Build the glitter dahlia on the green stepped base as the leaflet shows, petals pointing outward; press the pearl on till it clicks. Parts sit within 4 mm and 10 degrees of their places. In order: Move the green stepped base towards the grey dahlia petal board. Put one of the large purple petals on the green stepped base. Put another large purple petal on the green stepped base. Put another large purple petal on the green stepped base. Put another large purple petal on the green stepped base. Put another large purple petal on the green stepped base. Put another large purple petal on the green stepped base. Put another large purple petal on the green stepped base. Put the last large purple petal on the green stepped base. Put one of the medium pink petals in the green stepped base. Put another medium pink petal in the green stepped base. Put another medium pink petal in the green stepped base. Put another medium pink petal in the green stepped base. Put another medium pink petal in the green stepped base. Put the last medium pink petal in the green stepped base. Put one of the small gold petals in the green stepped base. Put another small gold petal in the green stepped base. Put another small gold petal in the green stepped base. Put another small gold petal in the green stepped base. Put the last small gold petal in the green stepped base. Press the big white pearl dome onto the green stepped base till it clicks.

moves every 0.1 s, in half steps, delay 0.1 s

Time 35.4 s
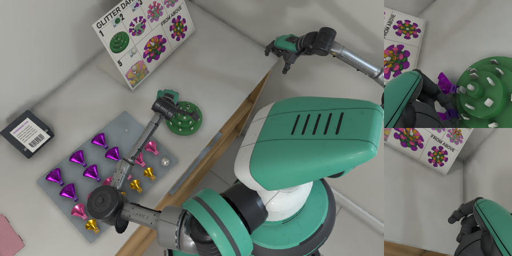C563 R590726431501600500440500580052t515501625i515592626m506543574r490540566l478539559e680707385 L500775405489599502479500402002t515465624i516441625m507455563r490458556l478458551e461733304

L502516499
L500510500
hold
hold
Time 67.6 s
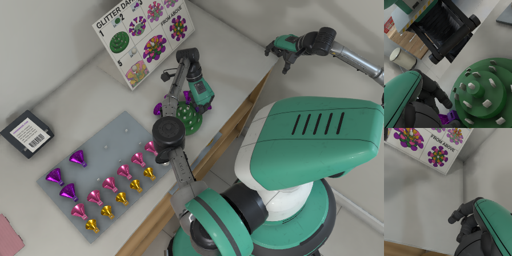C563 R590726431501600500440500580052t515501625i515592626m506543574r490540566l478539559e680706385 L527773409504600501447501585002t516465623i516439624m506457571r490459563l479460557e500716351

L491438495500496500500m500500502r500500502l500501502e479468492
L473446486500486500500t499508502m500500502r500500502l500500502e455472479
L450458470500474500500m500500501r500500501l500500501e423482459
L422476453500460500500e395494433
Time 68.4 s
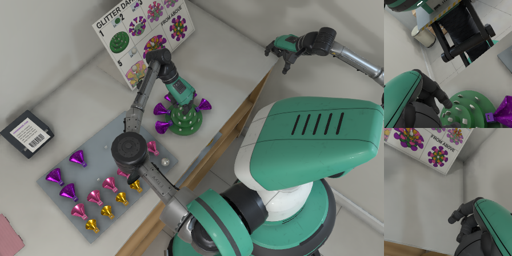C563 R590726430501600500440500580052t515501625i515592626m506543574r490540566l478539559e680707385 L503759395503600503417501555012t515472625i515434625m506457574r490460566l478461560e468711326

L388500432498440501500e435502378
L387500430497442499500e450500380
L386500432497442499500e463500389
L386500432497442499500e474500395
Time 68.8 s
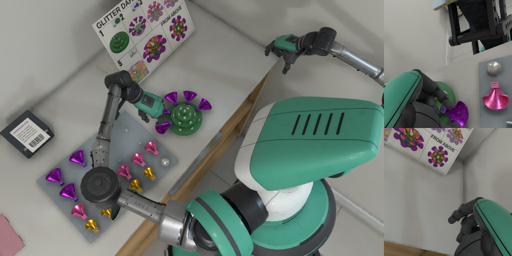C563 R590726430501600500440500580052t515501625i515592626m506543574r490540566l478539559e680707385 L480759381501600503401501515012t515472625i515434625m506457574r490460566l478461560e457711302

L386500432498440501500e484498397
L388500432498440501500e491496402
L388500432498442501500e498496412
L388500432498442501500e502498421
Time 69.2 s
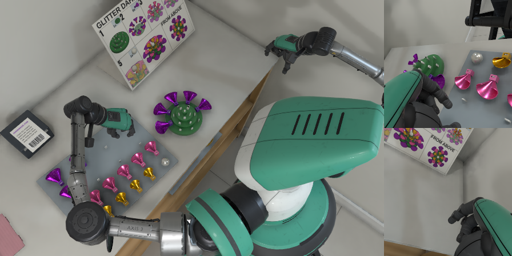C563 R590726430501600500440500580052t515501625i515592626m506543574r490540566l478539559e680707385 L456759367500600502404501472012t515472625i515434625m506457574r490460566l478461560e454711281

L387498434500442500500e508496428
L397506438499446498500
L412510446497454499500
L437522461498468501500
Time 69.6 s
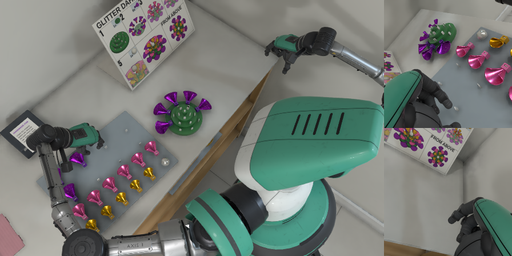C563 R590726430501600500440500580052t515501625i515592626m506543574r490540566l478539559e680706385 L434760354501600501422501437012t515472625i515434625m506457574r490460566l478461560e456711269

L463530478499482503500
L483538493501492502500
L495538498
L500536500500500500500
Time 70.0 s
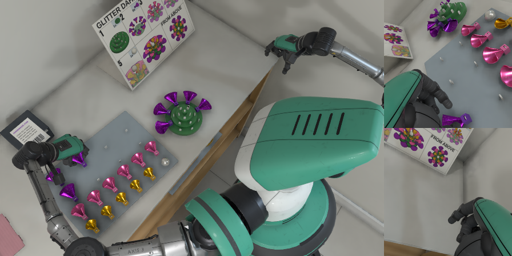C563 R590726431501600500440500580052t515501625i515592626m506543574r490540566l478539559e680706385 L427766350500600501431501428012t515472625i515434625m506457574r490460566l478461560e456713268

L500526500
L500516500
hold
hold
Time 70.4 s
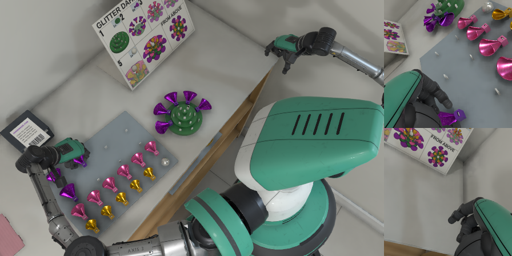C563 R590726431501600500440500580052t515501625i515592626m506543574r490540566l478539559e680706385 L427771350500600500431501428012t515472625i515434625m506457574r490460566l478461560e456714268

hold
L504508503
L505518506
L508526507498500501500
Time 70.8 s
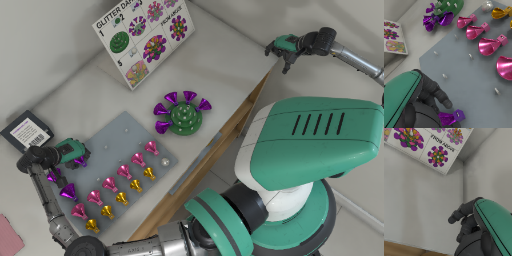C563 R590726430501600500440500580052t515501625i515592626m506543574r490540566l478539559e680706385 L427773350500600500431501428012t515472625i515434625m506457574r490460566l478461560e456714269

L505528506
L504524503
L500518500
L500510500
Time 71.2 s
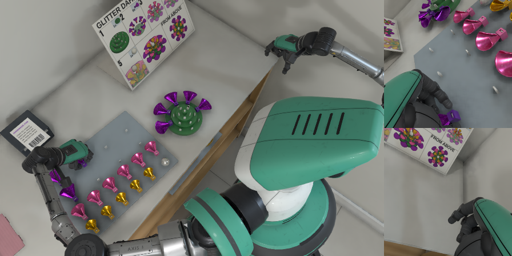C563 R590726431501600500440500580052t515501625i515592626m506543574r490540566l478539559e680706385 L428778351500600500431500428012t515472625i515434625m506457574r490460566l478461560e456716270

hold
hold
hold
hold
Lt500494500i500504500
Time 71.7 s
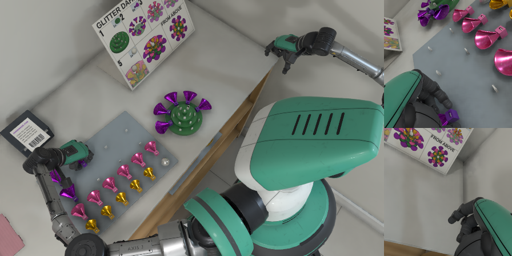C563 R590726431501600500440500580052t515501625i515592626m506543574r490540566l478539559e680706385 L428779351500600500431500428012t515472625i515434625m506457574r490460566l478461560e456716270

hold
Lt500494500i500505500
Lt500495500i500505500
Lt500500499i500505500
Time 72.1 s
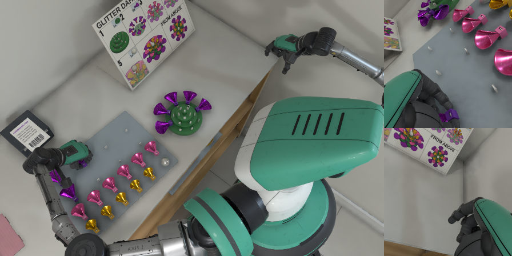C563 R590726430501600500440500580052t515501625i515592626m506543574r490540566l478539559e680706385 L428779351500600500431500428004t515467625i515439626m506457574r490460566l478461560e456716270

Lt500501499i500505500
L500494500t501495499i501503499
L500482500t501489497i501506497m500500498r500500498l501500498
L499464498t502485496i502510496m500500497r500500497
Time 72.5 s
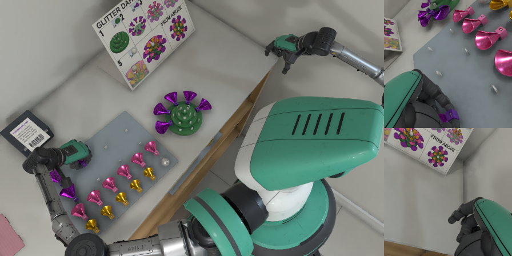C563 R590726431501600500440500580052t515501625i515592626m506543574r490540566l478539559e680706385 L428777351500600500431500428002t515466624i516441625m506457574r490460566l479461559e456715269

L502446499t501487496m500500497r500500497l501500497e499480494
L504434500500496500500m500500497r500500497
L509432505500492500500t501489497i502511496m500500497r500500497l501500498
L528440511500480500500m500500497r500500497l501499498
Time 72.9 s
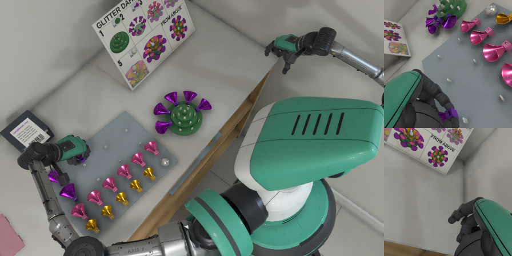C563 R590726431501600500440500580052t515501625i515592626m506543574r490540566l478539559e680706385 L429765351499600500433500426001t515464624i516441625m506457569r490460562l479461556e456712267

L553454523503462501500
L577472532501444502500m500500497r500499497l500500498
L592488540501432502500
L600496543503428501500m500500497r500499497l500500498
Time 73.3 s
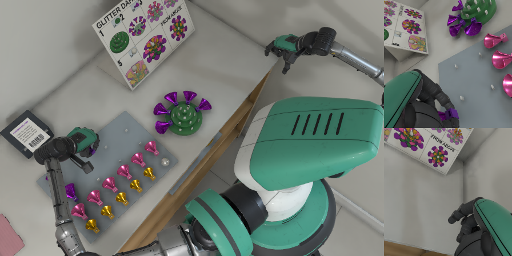C563 R590726430501600500440500580052t515501625i515592626m506543574r490540566l478539559e680706385 L443759357498600499463498407001t515465624i517441625m507457566r490459559l479460553e459710257

L598498544504430503500
L596498543503432501500
L595500541503432501500m500499498r500499499l500499499
L595500541501432502500e479494559
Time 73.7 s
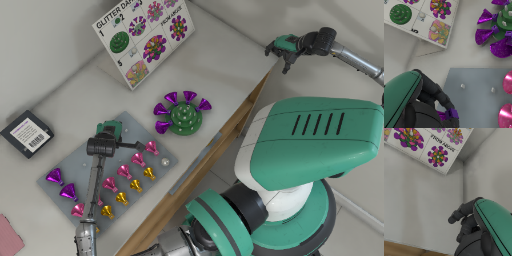C563 R590726430501600500440500580052t515501625i515592626m506543574r490540566l478539559e680706385 L463759366497600499511499401001t515465624i517441625m507456564r490459557l479460552e459710258

L596500543501430502500e473498593
L603498549501422502500t502488496m500499500r499499499l500499499
L614500554499414503500
L619498559499410503500
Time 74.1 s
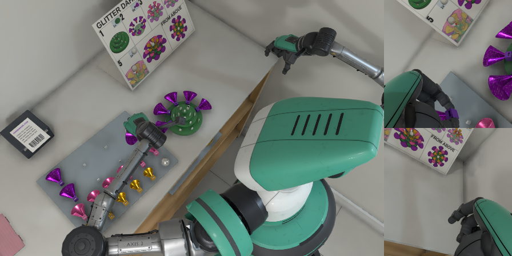C563 R590726430501600500440500580052t515501625i515592626m506543574r490540566l478539559e680707385 L484759375496600497561500421002t515464624i517441625m507455563r490457556l478458551e454710284

L621500558496410502500e549486729
L609506548496418502500e571468696
L590512539496432502500e581464652
L560528524496454502500e564478598
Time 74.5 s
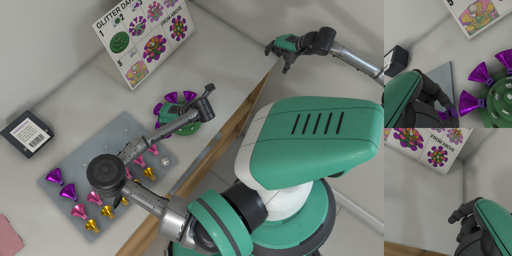C563 R590726431501600500440500580052t515501625i515592626m506543574r490540566l478539559e680706385 L506760385498600494594500466002t515464624i517441625m507455563r490457556l478458551e466706324

L533536513498474501500e541482554
L512544506e521488525
L502542504e512486512
L500536500e508488507
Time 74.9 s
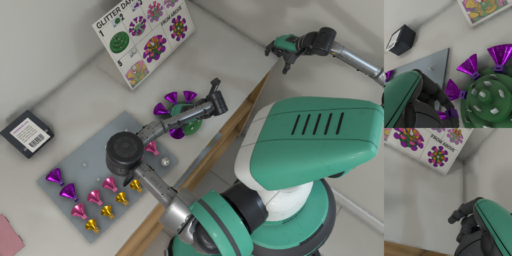C563 R590726431501600500440500580052t515501625i515592626m506543574r490540566l478539559e680707385 L511768387498600492597501478002t515464624i517441625m507455563r490457556l478458551e472703332

L499524498e507490506
L499514498t503489497e504494503
L500504500
hold
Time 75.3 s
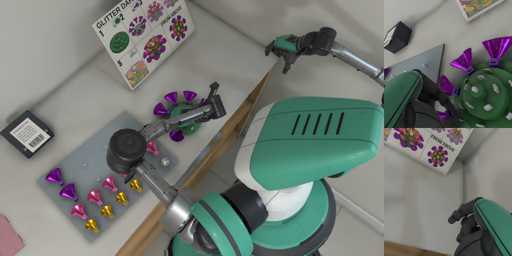C563 R590726431501600500440500580052t515501625i515592626m506543574r490540566l478539559e680706385 L511772387498600493597500477002t516465624i517441625m507455563r490457556l478458551e473701332

hold
L502500499498500501500
L504502498e507488506
L503504496497500499500e510482506
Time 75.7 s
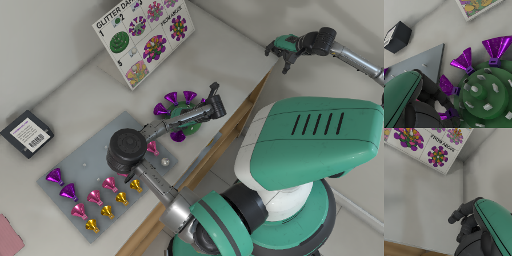C563 R590726431501600500440500580052t515501625i515592626m506543574r490540566l478539559e680706385 L511772387498600492597501477002t517465624i517441625m507455563r490457556l478458551e474700333

L501502497497500499500e506484504
L500506500e504492503
L500510500
L500512500
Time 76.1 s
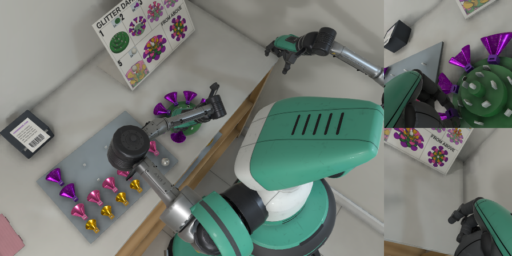C563 R590726431501600500440500580052t515501625i515592626m506543574r490540566l478539559e680706385 L511774387498600491597500477002t517465624i517441625m507455563r490457556l478458551e475698333

L500514500
L500514500
L500516500t500489496i501511496
hold
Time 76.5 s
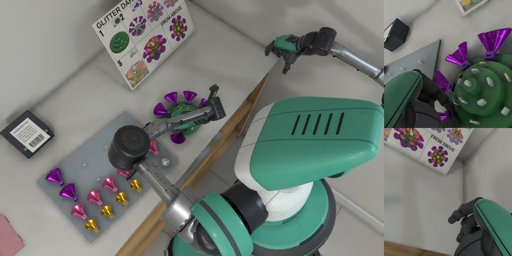C563 R590726430501600500440500580052t515501625i515592626m506543574r490540566l478539559e680706385 L511777386498600491597500477002t517465624i517441625m507455563r490457556l478458551e475700334

hold
hold
hold
hold
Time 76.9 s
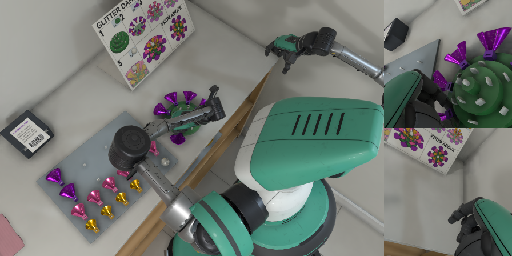C563 R590726430501600500440500580052t515501625i515592626m506543574r490540566l478539559e680706385 L511777387498600491597500477002t516465624i516441625m507455563r490457556l478458551e475700334

hold
Lt501492498i501508498
Lt500497499i500503499
Lt500501500i500499500
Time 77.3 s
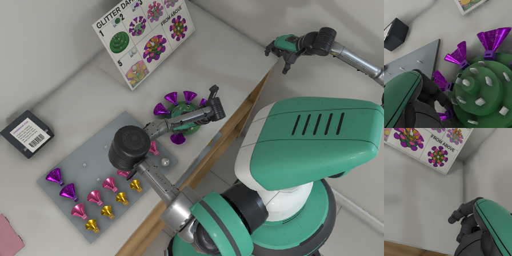C563 R590726430501600500440500580052t515501625i515592626m506543574r490540566l478539559e680706385 L511777387498600491597500477002t516465624i516441625m507455563r490457556l478458551e475700334

Lt500501500i500499500
Lt500502500i500498500
Lt500503500i500497500
Lt500505500i500495500
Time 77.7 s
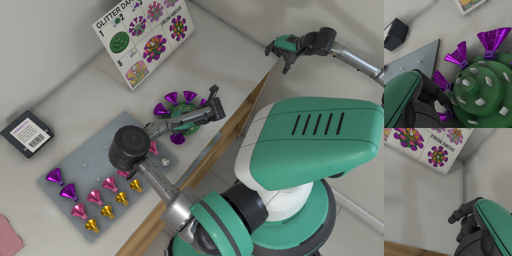C563 R590726430501600500440500580052t515501625i515592626m506543574r490540566l478539559e680706385 L511777387498600491597500477005t516466624i516439625m507455563r490457556l478458551e475700334

Lt500505500
Lt500505500i499495500
hold
Lt501503501
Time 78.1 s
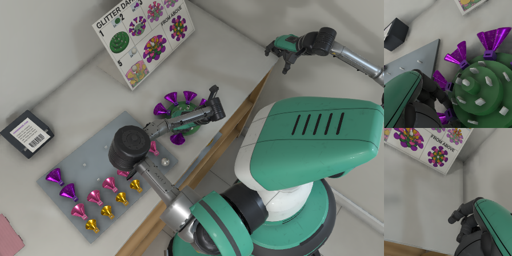C563 R590726430501600500440500580052t515501625i515592626m506543574r490540566l478539559e680706385 L511777387498600491597500477011t515471624i516435624m507455563r490457556l478458551e475700334

L501490497t500503501i499498501m500502511r500502510l501503508
L501478497t500499500i500500501l501503509
L500458500t500492498i501506499m500501506r500501506l501501505
L498446501t499500500i500502500m499500502r500500502l500500502e503456492
